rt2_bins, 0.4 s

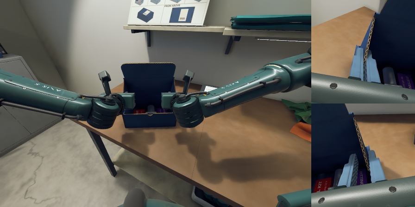R 502 -147 142, 93 -12 -35, -13 -99 0, 20. L 532 54 142, 93 -13 -33, -14 -99 -1, 2. Base. Head -9 36. Camera 115 -13 391, 80 -12 -59, -15 -99 0

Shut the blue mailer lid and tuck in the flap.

0 98 134 150 133 136 131 219 128 128 128 128 128 128 248 128 128 128 128 128
